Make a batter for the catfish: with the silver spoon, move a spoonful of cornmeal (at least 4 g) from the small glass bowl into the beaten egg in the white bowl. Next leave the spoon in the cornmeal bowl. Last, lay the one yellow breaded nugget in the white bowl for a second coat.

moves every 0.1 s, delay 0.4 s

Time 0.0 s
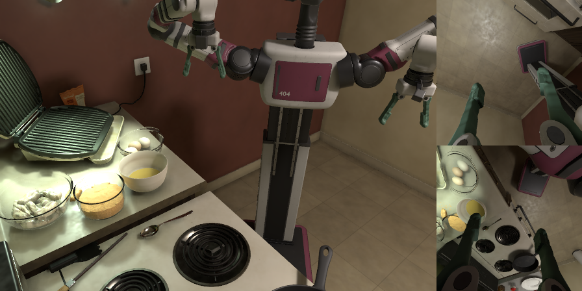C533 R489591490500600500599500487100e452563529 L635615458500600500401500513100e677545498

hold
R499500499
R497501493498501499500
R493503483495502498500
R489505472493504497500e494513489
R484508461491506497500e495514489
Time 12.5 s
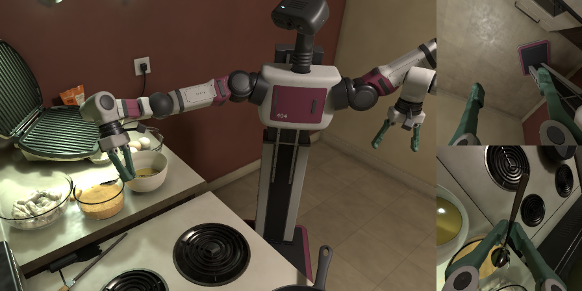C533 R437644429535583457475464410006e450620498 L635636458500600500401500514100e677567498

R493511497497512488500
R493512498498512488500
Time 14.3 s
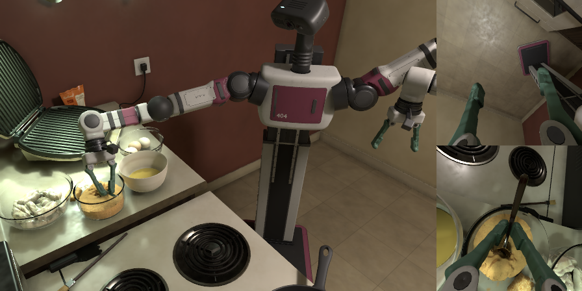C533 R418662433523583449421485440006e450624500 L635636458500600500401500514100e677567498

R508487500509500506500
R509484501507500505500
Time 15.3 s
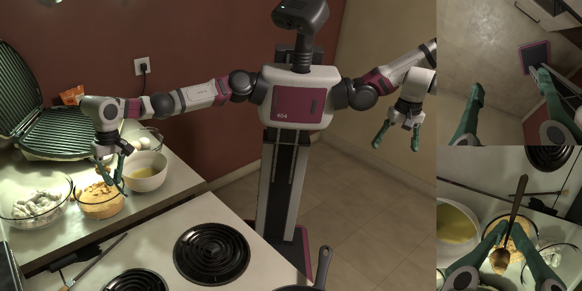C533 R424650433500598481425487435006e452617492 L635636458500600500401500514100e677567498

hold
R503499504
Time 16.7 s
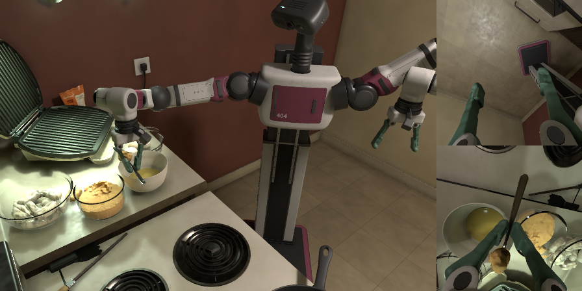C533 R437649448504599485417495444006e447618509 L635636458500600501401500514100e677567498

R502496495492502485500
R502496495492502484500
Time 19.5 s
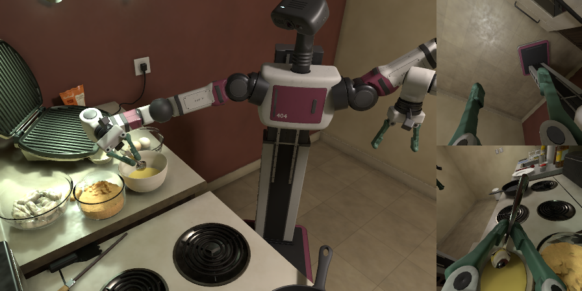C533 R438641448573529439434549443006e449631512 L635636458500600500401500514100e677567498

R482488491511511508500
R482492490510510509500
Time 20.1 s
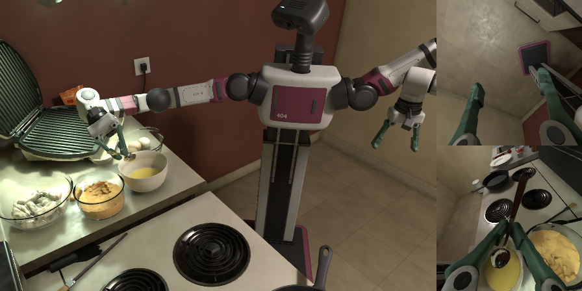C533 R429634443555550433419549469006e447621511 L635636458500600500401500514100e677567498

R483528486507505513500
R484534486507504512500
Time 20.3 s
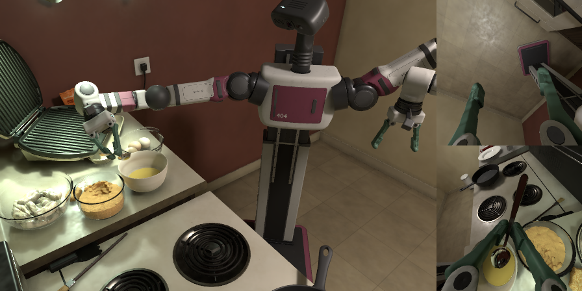C533 R425633441546559434413545479006e447618509 L635636458500600500401500514100e677567498

R486534487507504511500
R487531489506505510500
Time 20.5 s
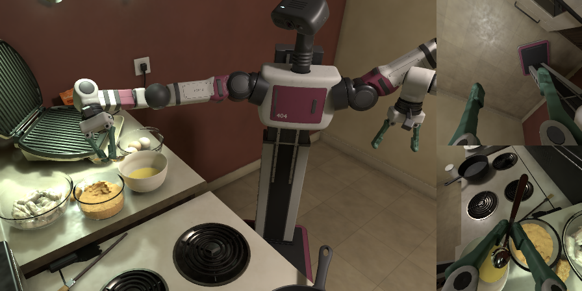C533 R422635438537567436408536485006e448616507 L635636458500600500401500514100e677567498

R490525493506505508500
R492520496506504506500
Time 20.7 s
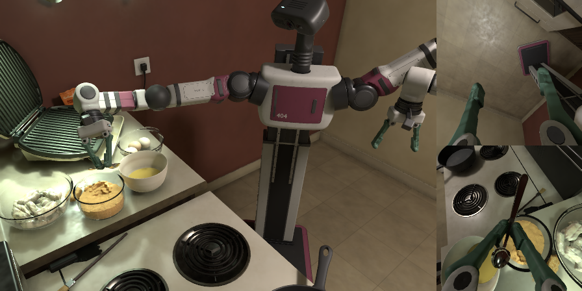C533 R418641435527574438404528490006e448616504 L635636458500600500401500514100e677567498

R493516497506504505500
R495514498506503504500
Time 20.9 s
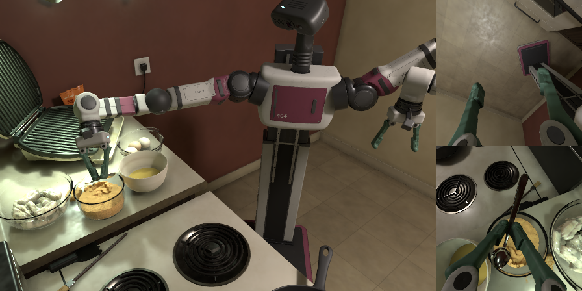C533 R415649432519579442402520495006e449618501 L635636458500600500401500513100e677567498

R497510499504502503500
R498506499502502502524
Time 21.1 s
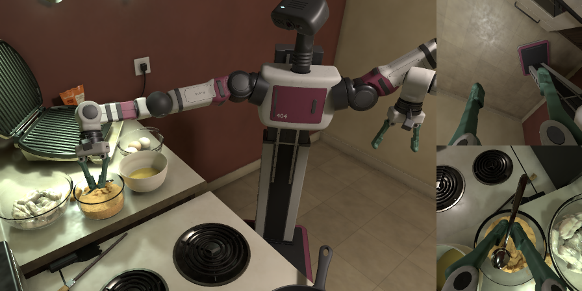C533 R412655430512583445401514499006e450620499 L635636458500600500401500514100e677567498

R499503500501501501500
R500500500
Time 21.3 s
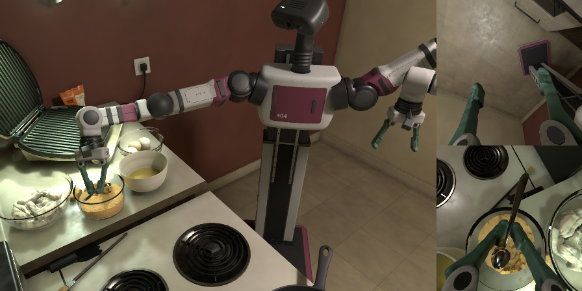C533 R411659429507585448401510503006e451620497 L635636458500600500401500514100e677567498

hold
hold
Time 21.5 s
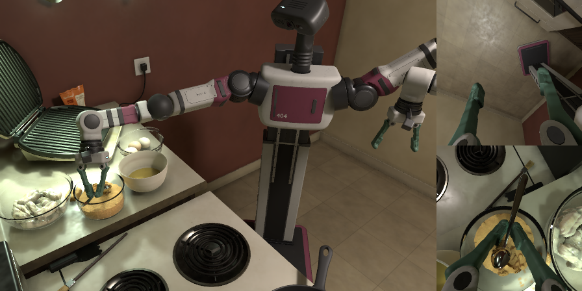C533 R410661429505587451400508505006e451620495 L635636458500600500401500514100e677567498

R500500500
hold
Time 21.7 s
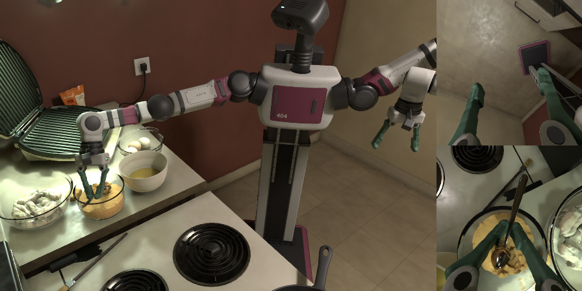C533 R409662429503588452400507506006e451621495 L635636458500600500401500514100e677567498

hold
hold
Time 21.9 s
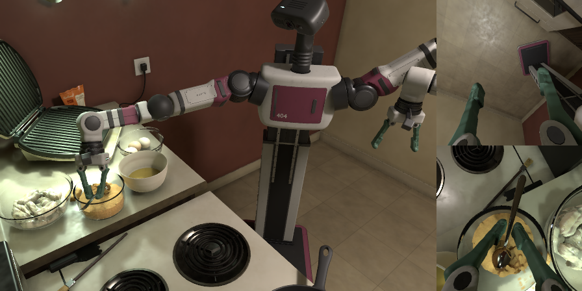C533 R409662429503588452400507505015e451621495 L635636458500600500401500514100e677567498

hold
hold
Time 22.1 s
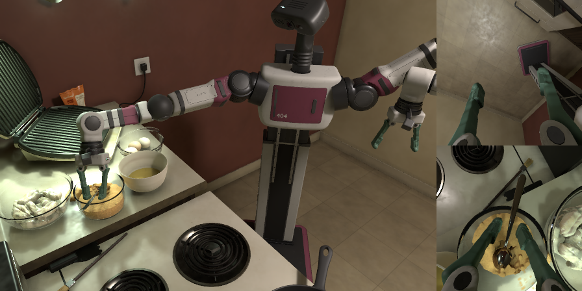C533 R409662429503588452400507505030e451621495 L635636458500600500401500514100e677567498

hold
hold
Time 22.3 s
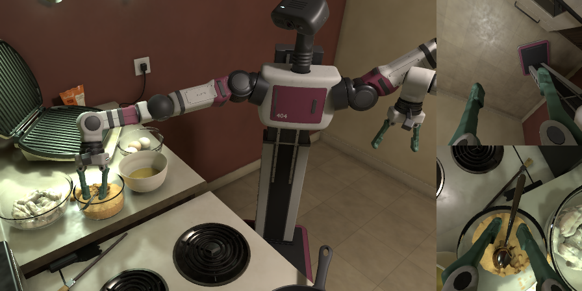C533 R409662429503588452400507505030e451621495 L635636458500600500401500514100e677567498

hold
hold
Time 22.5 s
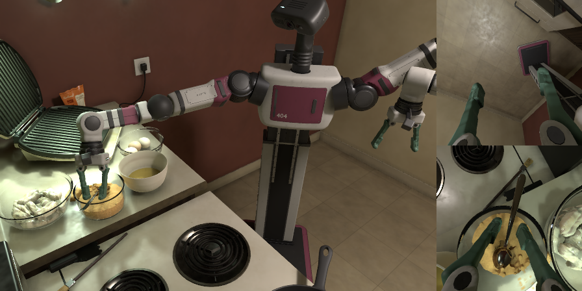C533 R409662429503588452400507505030e451621495 L635636458500600500401500514100e677567498

hold
R499497503
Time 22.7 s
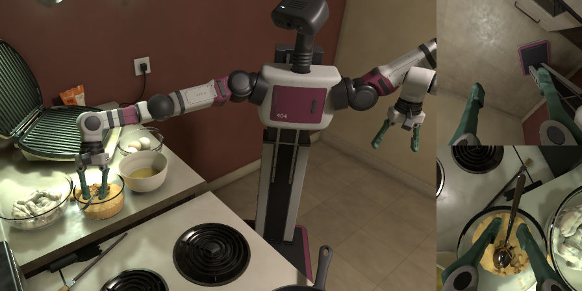C533 R409662429503588452400507505030e451621495 L635636458500600500401500514100e677567498

R498492508
R497486515499501500500
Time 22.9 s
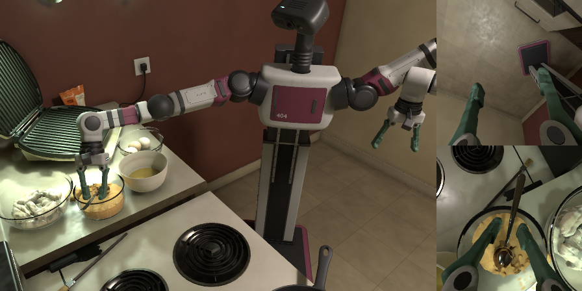C533 R409662429503588452400507505030e451621495 L635636458500600500401500514100e677567498

R494482522498502500508
R489480528498503500500
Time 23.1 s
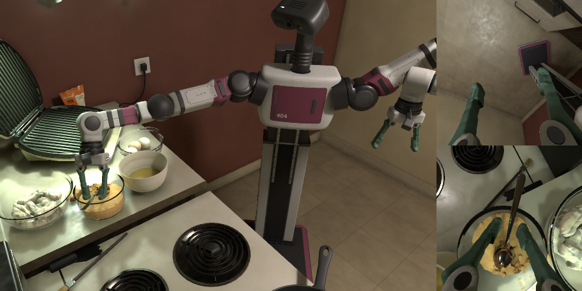C533 R409662429503588452400507505030e451621495 L635636458500600500401500514100e677567498

R483480531498504501515
R476483532498505503500
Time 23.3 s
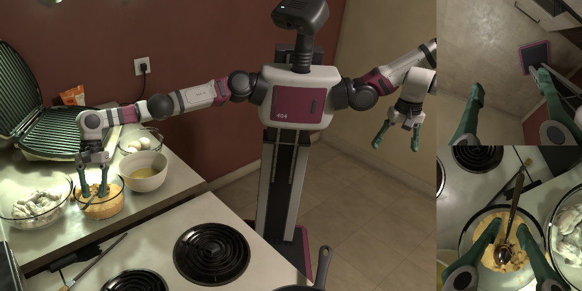C533 R409661430503588452400507505030e451620497 L635636458500600501401500513100e677567498

R472488532498507504514
R471498530497508504500
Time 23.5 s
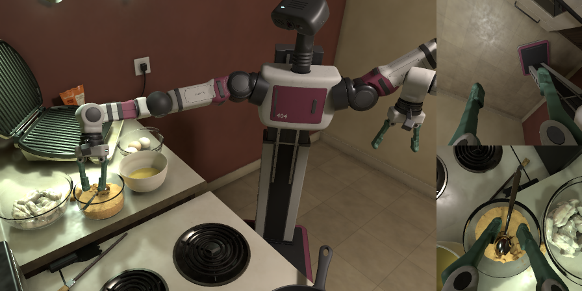C533 R408657435502587451400507507030e449620502 L635636458500600501401500514100e677567498

R472508526497508505500
R477519519498507504500
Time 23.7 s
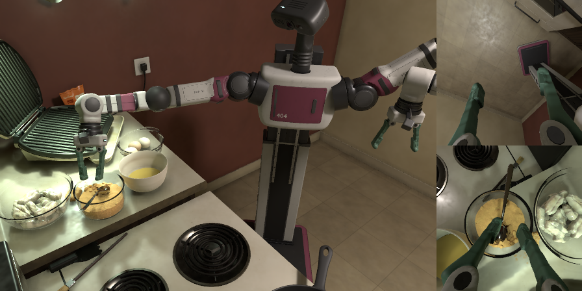C533 R404652442500586450401506510032e447618509 L635636458500600500401500514100e677567498

R482527511498506503500
R487531503497505504500
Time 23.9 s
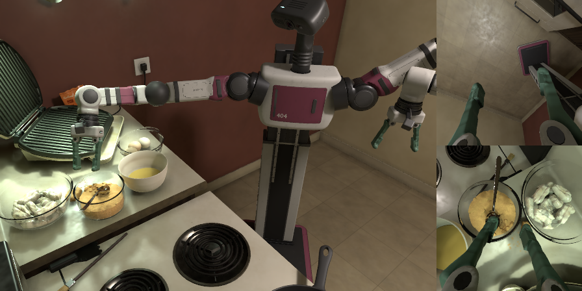C533 R398649449495585448401503515046e446615514 L635636458500600501401500514100e677567498

R490530497497505504500
R493524493497505504500
